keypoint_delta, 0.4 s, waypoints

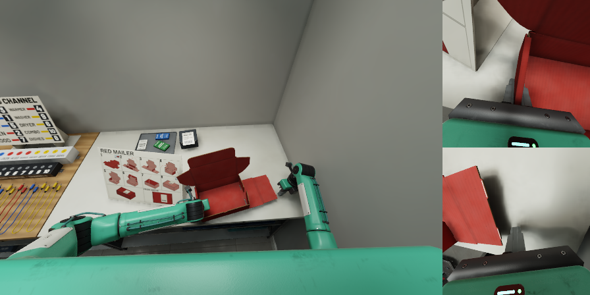R 323 822 373, -25 97 -7, 93 26 25, 0. L -113 826 314, -3 89 45, 96 -9 25, 9. Base. Head -2 49. Camera 851, 0 76 65, 100 0 0

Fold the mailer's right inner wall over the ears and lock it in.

R494507497474489494481496495 L497503498497498502512498506 B500501500 E501500
